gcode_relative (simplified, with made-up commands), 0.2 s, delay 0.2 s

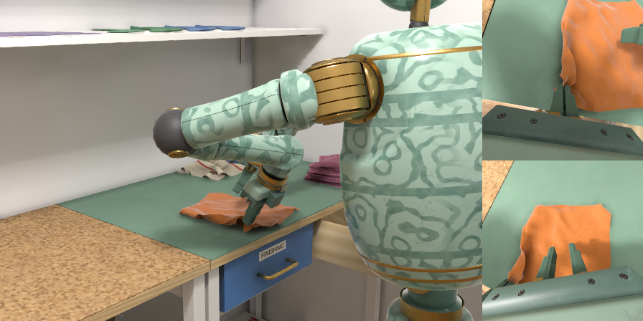R 553 68 870, 41 36 -84, 67 -74 1, 25. L 420 142 834, 48 9 -87, 19 -98 0, 2. Base. Camera -603 995 1312, 75 -61 -24, -63 -78 0

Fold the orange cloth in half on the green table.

T1 G91 G1 X-13.4 Y-24.7 Z-1.5 A-0.4 B0.3 C-4.3 S25.2
T2 G91 G1 X0.0 Y0.0 Z0.0 A0.0 B0.0 C0.0 S0.0
